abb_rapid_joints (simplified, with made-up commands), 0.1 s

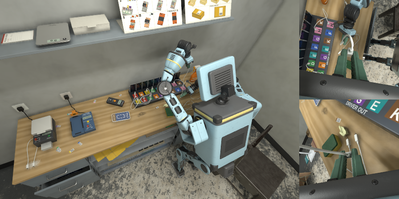R joints 108 37 -92 108 101 -35 14, 479 17 905, 4 79 -61, 73 -44 -52, 12. L joints 152 22 -73 69 127 -105 -24, 469 72 1307, -1 -42 -91, -100 0 1, 10. Torso joints 387. Base. Camera -233 761 2036, 54 -30 -78, -40 -91 6
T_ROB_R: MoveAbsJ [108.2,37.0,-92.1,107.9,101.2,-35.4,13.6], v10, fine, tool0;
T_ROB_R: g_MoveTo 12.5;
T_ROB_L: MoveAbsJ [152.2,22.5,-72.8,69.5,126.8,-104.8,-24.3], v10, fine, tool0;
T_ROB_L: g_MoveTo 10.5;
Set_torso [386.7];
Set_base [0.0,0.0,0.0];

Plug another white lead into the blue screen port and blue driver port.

T_ROB_R: MoveAbsJ [108.4,36.6,-92.3,107.8,100.9,-35.4,14.1], v20, fine, tool0;
T_ROB_R: g_MoveTo 0.0;
T_ROB_L: MoveAbsJ [152.1,22.9,-72.8,69.8,126.8,-104.9,-24.4], v20, fine, tool0;
T_ROB_L: g_MoveTo 0.0;
Set_base [0.0,5.3,0.0];
